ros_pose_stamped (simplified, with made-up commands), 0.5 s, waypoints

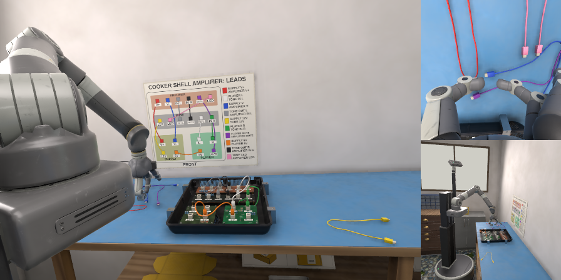R 530 310 37, 9 8 -99, 89 44 12, 22, tips 0 -24 158, 30 124 157, 0 21 160, -30 125 157. Base. Camera -128 -424 437, 85 50 -19, 49 -87 -8
pose: {position: {x: 0.5301, y: 0.3100, z: 0.0372}, orientation: {x: 0.524, y: 0.849, z: 0.058, w: 0.017}}
gripper: {position: 0.0220}
thumb: {thumb_x: 0.0000, thumb_y: -0.0241, thumb_z: 0.1581}
index: {index_x: 0.0303, index_y: 0.1245, index_z: 0.1566}
middle: {middle_x: 0.0000, middle_y: 0.0212, middle_z: 0.1598}
ring: {ring_x: -0.0303, ring_y: 0.1249, ring_z: 0.1568}
base: {forward: 0.0000, left: 0.0000, turn_left: 0.000}

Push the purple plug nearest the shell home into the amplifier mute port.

pose: {position: {x: 0.5375, y: 0.2889, z: 0.0412}, orientation: {x: 0.280, y: 0.950, z: 0.093, w: -0.104}}
gripper: {position: 0.0161}
thumb: {thumb_x: 0.0000, thumb_y: -0.0212, thumb_z: 0.1581}
index: {index_x: 0.0303, index_y: 0.1235, index_z: 0.1575}
middle: {middle_x: 0.0000, middle_y: 0.0154, middle_z: 0.1593}
ring: {ring_x: -0.0303, ring_y: 0.1233, ring_z: 0.1578}
base: {forward: -0.0001, left: 0.0000, turn_left: 0.001}
